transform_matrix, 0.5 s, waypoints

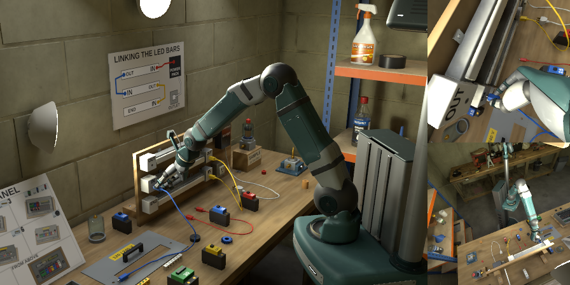R 499 -411 157, 80 -1 -60, -51 -55 -67, 1, tips 15 35 124, 16 58 126, 7 45 62. Base. Camera 581 1018 822, -17 -93 -33, -98 18 0
matrix: 0.319 -0.507 0.801 0.499 -0.836 -0.548 -0.014 -0.411 0.446 -0.665 -0.599 0.157; gripper: 0.001; thumb: 0.015 0.035 0.124; index: 0.016 0.058 0.126; middle: 0.007 0.045 0.062
base: 0.000 0.000 0.000

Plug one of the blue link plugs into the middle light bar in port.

matrix: 0.317 -0.504 0.803 0.507 -0.835 -0.550 -0.016 -0.418 0.450 -0.665 -0.596 0.159; gripper: 0.000; thumb: 0.019 0.060 0.113; index: 0.021 0.030 0.113; middle: 0.007 0.045 0.063
